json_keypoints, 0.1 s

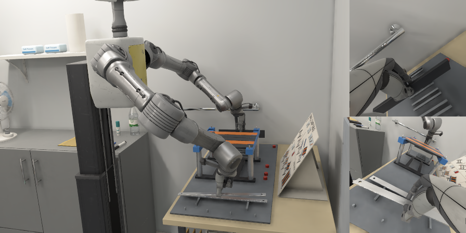R 460 -163 66, -21 2 -98, 11 99 0, 5, tips 17 36 122, 19 67 124, 7 48 71, -11 46 63. L 533 532 122, 1 -4 -100, -12 -99 4, 3, tips 17 -39 135, 26 -58 136, 7 -59 135, -11 -59 131. Base. Camera 578 -1435 687, -21 95 -23, 98 20 -6
{"right": {"points": [484.9, -165.5, 183.4, 458.8, -175.1, 66.0, 461.7, -149.9, 66.0], "thumb": [17.2, 35.7, 122.3], "index": [18.7, 67.0, 124.3], "middle": [6.8, 47.6, 70.5], "ring": [-10.9, 45.6, 62.9]}, "left": {"points": [531.6, 536.4, 241.5, 531.6, 520.2, 122.1, 534.5, 542.9, 121.2], "thumb": [16.7, -39.3, 134.6], "index": [25.6, -58.0, 135.6], "middle": [6.6, -58.7, 134.7], "ring": [-11.5, -58.9, 130.8]}, "base": [0.0, 0.0, 0.000]}

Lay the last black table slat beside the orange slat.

{"right": {"points": [484.9, -165.2, 183.3, 458.9, -172.1, 65.9, 461.2, -152.2, 65.9], "thumb": [18.2, 47.2, 118.4], "index": [20.8, 55.0, 119.3], "middle": [6.8, 48.6, 68.5], "ring": [-10.9, 46.6, 60.9]}, "left": {"points": [532.2, 540.8, 272.8, 527.4, 489.8, 163.8, 530.1, 508.4, 156.8], "thumb": [18.8, -59.8, 126.6], "index": [22.9, -46.7, 130.8], "middle": [6.3, -54.4, 132.6], "ring": [-11.3, -56.1, 130.3]}, "base": [0.0, -0.1, 0.000]}
